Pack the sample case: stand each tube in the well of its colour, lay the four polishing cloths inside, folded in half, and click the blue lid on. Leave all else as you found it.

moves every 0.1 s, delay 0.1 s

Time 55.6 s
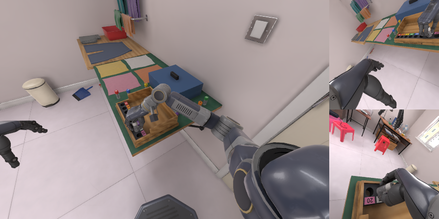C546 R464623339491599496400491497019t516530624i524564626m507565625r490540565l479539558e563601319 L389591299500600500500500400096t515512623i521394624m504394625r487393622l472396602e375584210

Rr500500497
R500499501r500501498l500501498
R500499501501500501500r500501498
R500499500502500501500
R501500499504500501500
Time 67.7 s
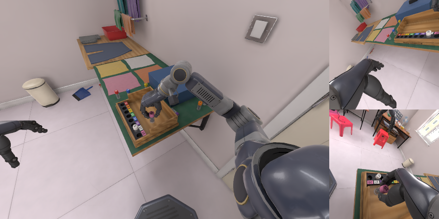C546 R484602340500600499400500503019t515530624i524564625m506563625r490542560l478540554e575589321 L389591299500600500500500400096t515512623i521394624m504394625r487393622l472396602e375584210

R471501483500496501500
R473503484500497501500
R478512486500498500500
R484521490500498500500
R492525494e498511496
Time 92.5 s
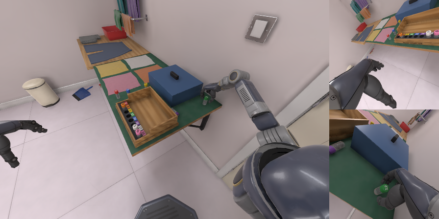C546 R568626394500600500443500582036t515521624i524572626m506572625r491540566l479539560e597594301 L389591299500600500500500400096t515512623i521394624m504394625r487393622l472396602e375583210

Rt500505499i499497499m500498499r500500498l500500498
Rt500501500i500499500m500499500r499500500l501500500
Rt500504499i500495499m500496499r500500499l500500499
Rt500503499r500501498l500501498
Ri499497499m500498499r500500497l500500497
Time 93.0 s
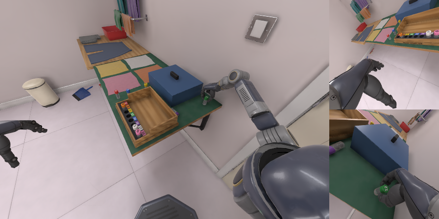C546 R568626395500600500443500582021t515529624i524564625m506565625r490540565l479539559e597594301 L389591299500600500500500400096t515512623i521394624m504394625r487393622l472396602e375583210

Rm500499500r500500497l501500498
Ri500498500r500501498l500501498
Rr500501498
hold
hold
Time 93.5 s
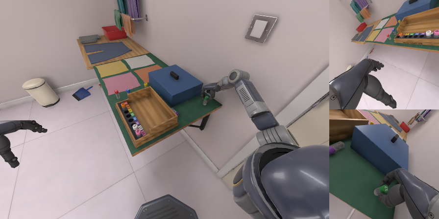C546 R568626395500600500443500582019t515530624i524563625m506564625r490541561l478540555e597594301 L389591299500600500500500400096t515512623i521394624m504394625r487393622l472396602e375583210

R500492499
R500483499m500498500
R500473499t501503500
R499467499r500500499l501500499
R500463499e504480507
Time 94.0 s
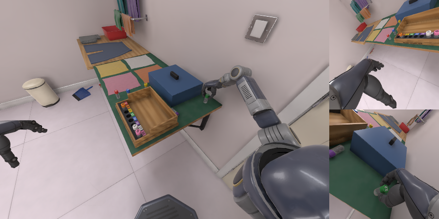C546 R568622395500600500443500582019t515530624i524563625m506564625r490541561l478540555e598591302 L389591299500600500500500400096t515512623i521394624m504394625r487393622l472396602e375583210

R499463499t500504499i499497499e504479507
R494466498i499497500m500498499e502481507
R487470495500499500500
R477479493500497500500
R470489490500496500500
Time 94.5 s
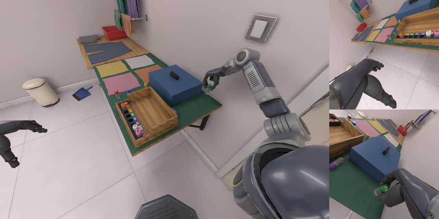C546 R565602394500600500443500582019t515530624i524563626m506564625r490541560l479540554e599582306 L388591299500600500500500400096t515512623i521394624m504394625r487393622l472396602e375583210

R467495489500495500500
R466499489500495501500
R465500489500496501500e494501506
R466500489500496500500
R466499489500496500500
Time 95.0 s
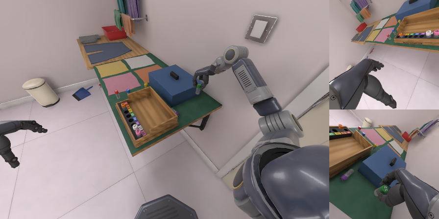C546 R547599389500600500437500577019t515530624i524563626m506563625r490541560l479540554e596582309 L389591299500600500500500400096t515512623i521394624m504394625r487393622l472396602e375583210

R466499489500496500500
R466500489500496500500
R466500489500496501500e490499509
R466499489500496501500
R466498489500495500500
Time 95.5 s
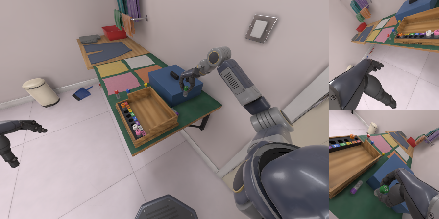C546 R528599384500600500431500572019t515530624i524563626m506563625r490541560l479540554e592583313 L389591299500600500500500400096t515512623i521394624m504394625r487393622l472396602e375583210

R466499489500495500500
R466500490500496500500
R466500490500496500500e485497511
R466499489500496500500e485495511
R466499488500496501500e483496511
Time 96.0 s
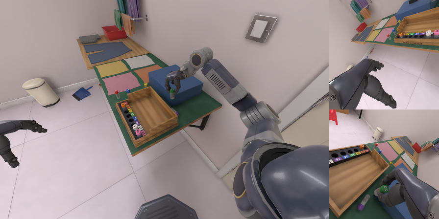C546 R509599379500600500425500566019t515530624i524563626m506563625r490541560l479540554e584581319 L389591299500600500500500400096t515512623i521394624m504394625r487393622l472396602e375583210

R466499489501496501500
R466499489501496500500
R466499489500496500500
R466500490500496500500
R467500489500496501500e478496509
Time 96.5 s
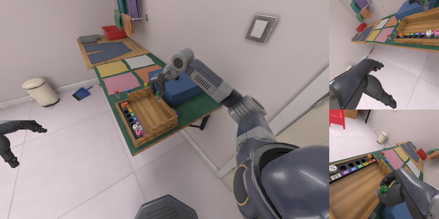C546 R490599373500600500420500560019t515530624i524563626m506563625r490541560l479540554e574580325 L389591299500600500500500400096t515512623i521394624m504394625r487393622l472396602e375583210

R467499489500496501500e477494509
R467499489500496500500e477494508
R467499489501496500500e476495507
R467499490501496501500e475496506
R466499489500495501500e473494506
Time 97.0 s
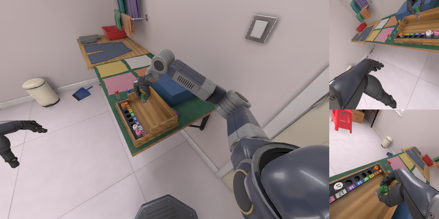C546 R471599368500600500416500554019t515530624i524563626m506563625r490541560l479540554e562577330 L389591299500600500500500400096t515512623i521394624m504394625r487393622l472396602e375583210

R466500489500495500500
R467503489500496500500
R470507490500496501500
R478517493500497501500
R488527496
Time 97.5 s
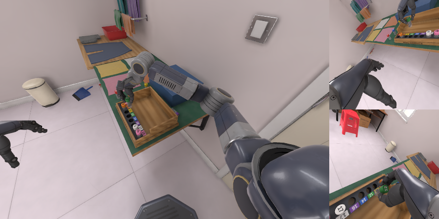C546 R453601363500600500411500546019t515530624i524563626m506563625r490541560l479540554e547576332 L389591299500600500500500400096t515512623i521394624m504394625r487393622l472396602e376583210

R496530497
R500526498
R501520499501500500500e502508498
R501514500
R502506500
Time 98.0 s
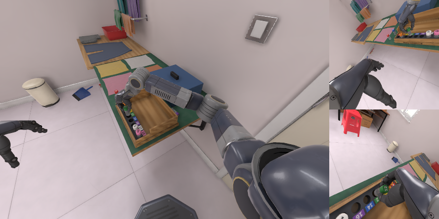C546 R449615362500600500411500546019t515530624i524563626m506563625r490541560l479540554e546583330 L389591299500600500500500400096t515512623i521394624m504394625r487393622l472396602e375583210

hold
R501499499
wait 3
R501500499
R501501499
R501502499
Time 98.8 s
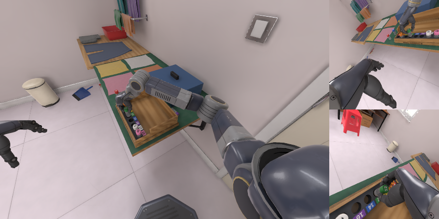C546 R449616362500600500411500546019t515530624i524563626m506563625r490541560l479540554e546583330 L389591299500600500500500400096t515512623i521394624m504394625r487393622l472396602e375583210

R501504499
R501505500
R501505500
R501505500
R501505499
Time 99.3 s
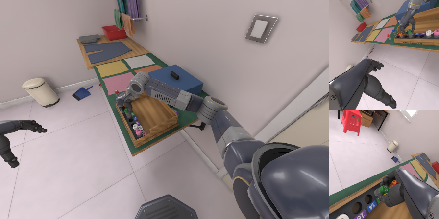C546 R449619362500600500411500546019t515530624i524563626m506563625r490541560l479540554e546585329 L389591299500600500500500400096t515512623i521394624m504394625r487393622l472396602e375583210

R501505499
R501505499
R502505500
R502504500
R501503500
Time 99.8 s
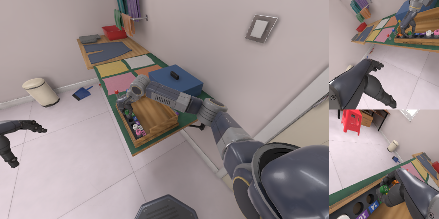C546 R449622362500600500411500546019t515530624i524563626m506563625r490541560l479540554e546586329 L389591299500600500500500400096t515512623i521394624m504394625r487393622l472396602e375583210

R501502499
hold
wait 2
Rt500502500i500499500m500499500
Rt501500500i500499500m500499500
Rt500499500i500501500m500502500
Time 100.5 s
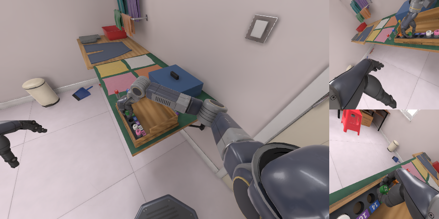C546 R449623362500600500411500546019t515529624i524563626m506564625r490541560l479540554e546587329 L389591299500600500500500400096t515512623i521394624m504394625r487393622l472396602e375583210

Rt500497500i500503500m500503500
Rt500496500i500505500m500505500
Rt500497500i500506500m500503500r500500501l500500501
Rm500502500r500500502
Rt500499500r500498503l500499502
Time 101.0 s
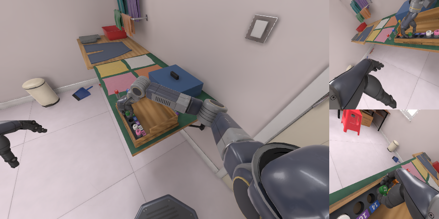C546 R449623362500600500411500546029t515525624i524569626m506568625r491541560l479540554e546587329 L389591299500600500500500400096t515512623i521394624m504394625r487393622l472396602e375583210

Rm500501500r500498503
Rr500500502l500500502
Rr500500502l500500502
hold
Rr499500502l500500502
R501496499t500499500m500501500
R501489499r500501501l500500501
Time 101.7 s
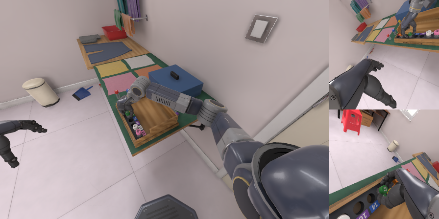C546 R449623362500600500411500546030t515524624i524570626m506569625r490539565l478540558e546587329 L389591299500600500500500400096t515512623i521394624m504394625r487393622l472396602e375583210

R501480500t500499500
R501471500e497484505
R503467500l501499501e499480506
R508468500
R515476501502497501500
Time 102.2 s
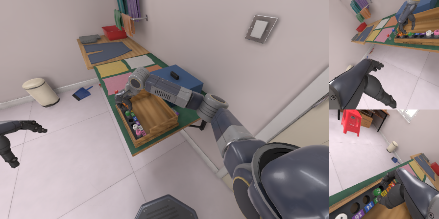C546 R449612362500600501411499545032t515524624i524570626m506570625r490540566l479539559e546581331 L389591299500600500500500400096t515512623i521394624m504394625r487393622l472396602e376583210

R521485502505492503500
R528493502508488504500
R533497503509487505500
R535499504508488505500
R535500504508488505500e534514487
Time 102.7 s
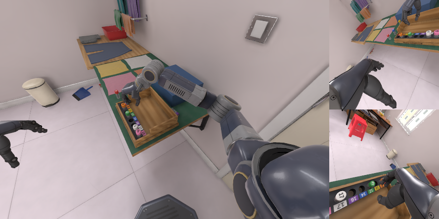C546 R461604364493599511405490531032t515524624i524570626m506570625r490540566l479539560e559583329 L389591299500600500500500400096t515512623i521394624m504394625r487393622l472396602e375583210

R535499503508488505500
R536499503508488504500
R535500504508488504500
R535500504509488504500
R535500504509487504500
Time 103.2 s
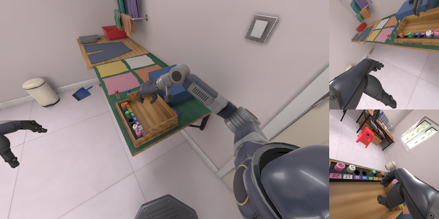C546 R479604366481595523402479507032t515524624i524570626m506570625r490540566l479539560e575592320 L389591299500600500500500400096t515512623i521394624m504394625r487393622l472396602e375583210

R535499504508487504500
R535500504508488505500e515510483
R536500504508488505500e514508484
R536500505508488504500e511507487
R535500505509488504500e508506490
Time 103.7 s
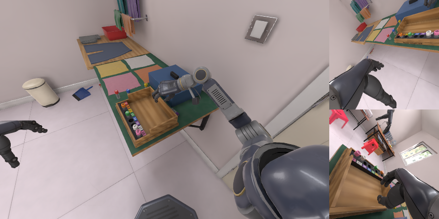C546 R498604369466588533406472480032t515524624i524570626m506570625r490540566l479539560e584599309 L389591299500600500500500400096t515512623i521394624m504394625r487393622l472396602e375584210

R535500504509487504500e507504491
R535500504508487504500e505501494
R534501505508488504500e504500496
R532502505509488504500e504499498
R527508503508489504500e502500499
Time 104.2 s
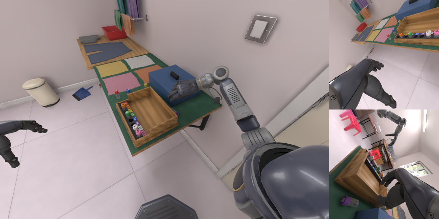C546 R516604372451579537416470455032t515524624i524570626m506570625r490540566l479539560e588601304 L389591299500600500500500400096t515512623i521394624m504394625r487393622l472396602e375584210

R519516502506492503500e500502498
R509524501503495501500
R500529500
R495530500
R494527499
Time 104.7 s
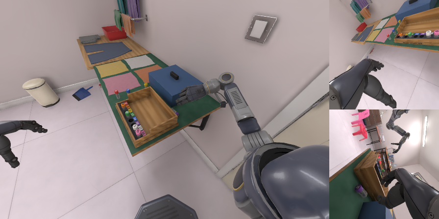C546 R524614373443573537425471441032t515524624i524570626m506570625r490540566l479539560e587604302 L389591299500600500500500400096t515512623i521394624m504394625r487393622l472396602e375584210

R495522499
R496516499
R497509499
R499503499
hold
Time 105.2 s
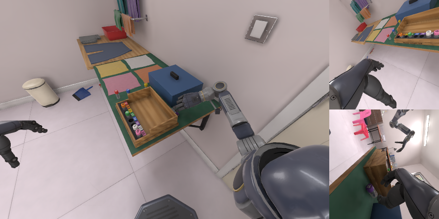C546 R521624373443574537424471441032t515524624i524570626m506570625r490540566l479539560e584609301 L389591299500600500500500400096t515512623i521394624m504394625r487393622l472396602e375584210

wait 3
R500500499
R500502499
R499503499
R499504499
R499505499
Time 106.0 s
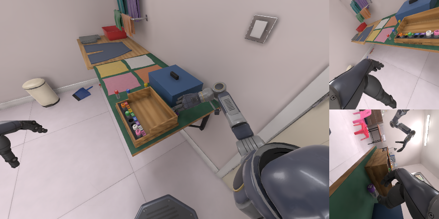C546 R521626373443574537424471441032t515524624i524570626m506570625r490540566l479539560e584609300 L389591299500600500500500400096t515512623i521394624m504394625r487393622l472396602e375584210

R499505499
R498505499501500501500
R498505499
R499504499e501499500
R499504499
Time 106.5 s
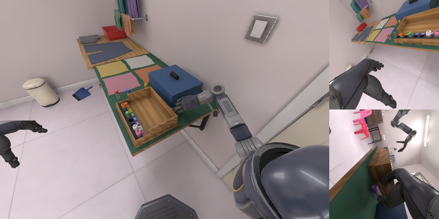C546 R520629373443573537425471441032t515524624i524570626m506570625r490540566l479539560e583610300 L389591299500600500500500400096t515512623i521394624m504394625r487393622l472396602e375584210

R500505499
R499506499
R499505499
R499505499
R500505499
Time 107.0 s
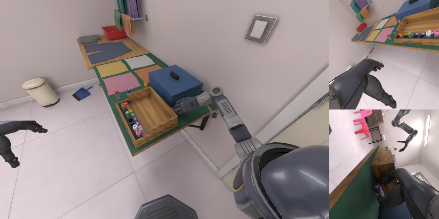C546 R519632373443573537424471441032t515524624i524570626m506570625r490540566l479539560e583611299 L389591299500600500500500400096t515512623i521394624m504394625r487393622l472396602e375584210

R500505499
R500503499
R500502499
hold
hold
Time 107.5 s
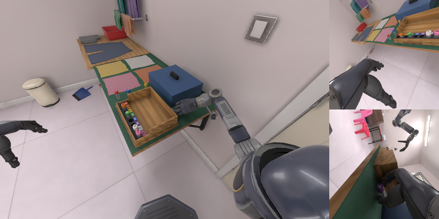C546 R519634373443573537425471441032t515524624i524570626m506570625r490540566l479539560e582612299 L389591299500600500500500400096t515512623i521394624m504394625r487393622l472396602e375584210

Rt500501500i500496499m500499500
R501500499500500499500t500505500i500493499m500496500
hold
R500500499501500499500t501504500m500496500
R500500499501500499500t500501500i500501500m500496500
Rt501503500i500499500m500499500r500500499l500500499
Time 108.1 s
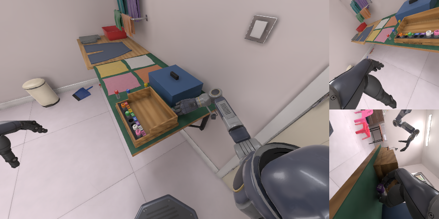C546 R519634373444574538424472441023t515527624i524564625m506566625r490540566l479539560e582612299 L389591299500600500500500400096t515512623i521394624m504394625r487393622l472396602e375584210

Rt501504499i499498500r500500497l500500497
Rt501504499i500497500m500500499
R500500499i500496499r500500497l500500497
Rm500499500l500501498
Ri499496499r499501498
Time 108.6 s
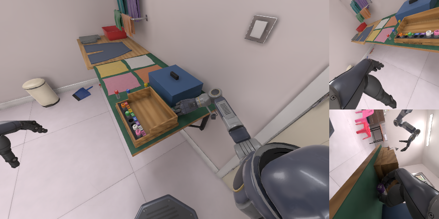C546 R519634372444574538424473441020t515529624i524564626m506564624r490540563l479539557e582612299 L389591299500600500500500400096t515512623i521394624m504394625r487393622l472396602e375584210

Rl500501499
hold
hold
hold
R501499500
R502498500
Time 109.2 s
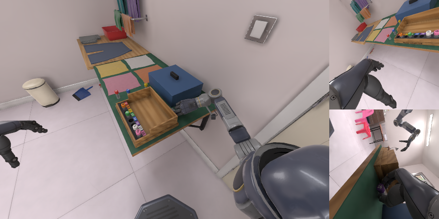C546 R519635372444574538424473441020t515529624i524564625m506564625r490541561l478540555e582612299 L389591299500600500500500400096t515512623i521394624m504394625r487393622l472396602e375584210

R502496500
R503495500
R503495500
R503495500t500504499r500500499
R503494500l501500499
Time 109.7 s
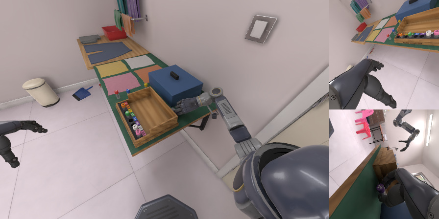C546 R520633373444574538424473441020t515529624i524564625m506564625r490541561l478540555e583611299 L389591299500600500500500400096t515512623i521394624m504394625r487393622l472396602e375584210

R502495500
R502496500r500501499
R502496500
R502496500
hold
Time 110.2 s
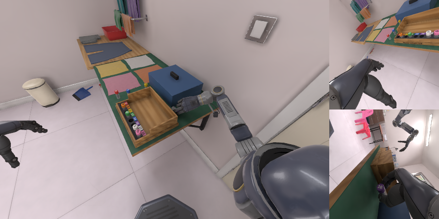C546 R521631373444574538424473441020t514529624i524564625m506564625r490541560l479540554e583610300 L389591299500600500500500400096t515512623i521394624m504394625r487393622l472396602e375584210

hold
hold
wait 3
R502493500
R503486500
R504479500
